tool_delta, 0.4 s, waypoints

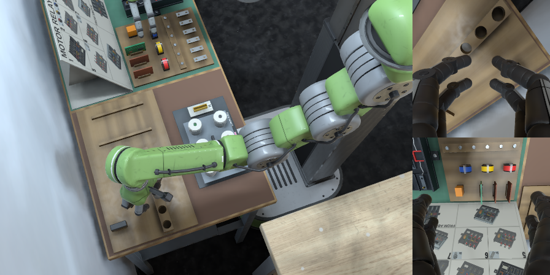R -178 1053 805, -1 100 0, 33 0 -94, 126, tips 18 -74 147, 18 74 147, -18 74 147, -18 -74 147. L -152 1157 303, 1 100 1, -46 1 -89, 26, tips 18 21 147, 18 -21 146, -18 -21 146, -18 21 146. Base. Camera 1261, 1 93 37, 100 -1 0

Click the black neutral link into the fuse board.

R500500500500500500500 L461587518499499415501t500500500i500500500m500500500r500500500 B500500500
